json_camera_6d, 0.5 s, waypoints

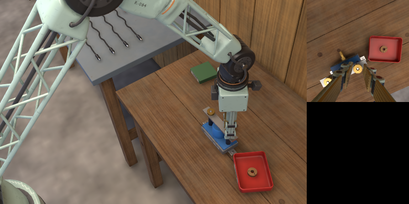R 258 89 1221, 12 64 76, -5 77 -64, 35. Camera 1140, -12 -64 -76
{"arm": {"position": [0.258, 0.089, 1.221], "rotation": [0.991, -0.038, -0.126, -0.052, 0.768, -0.638], "gripper": 0.035}}

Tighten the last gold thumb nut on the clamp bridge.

{"arm": {"position": [0.258, 0.089, 1.221], "rotation": [0.991, -0.040, -0.124, -0.049, 0.768, -0.639], "gripper": 0.019}}
